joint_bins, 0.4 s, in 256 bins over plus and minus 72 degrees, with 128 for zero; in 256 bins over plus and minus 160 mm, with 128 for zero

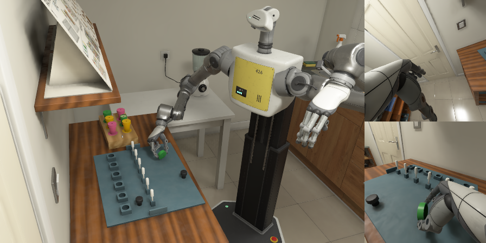R joints -14 50 -23 126 28 -42 56, 442 -284 913, 4 50 -86, 100 -9 -1, 28, tips 13 19 134, 17 78 135, 7 48 68, -11 47 60. L joints 29 93 12 117 91 -93 36, 510 484 1426, 0 0 -100, -100 0 0, 104, tips 9 10 133, 25 -112 135, 7 -113 135, -11 -113 131. Torso joints 879. Base. Camera 1328 794 1901, -60 -63 -49, -73 68 2

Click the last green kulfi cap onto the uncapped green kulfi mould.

132 132 123 120 152 148 121 31 128 128 128 128 128 128 128 128 128 128 128 128 128 128 128 128 128 128 128 255 128 128 128 128 128 128 128 128 128 128 128 128 128 128 128 128
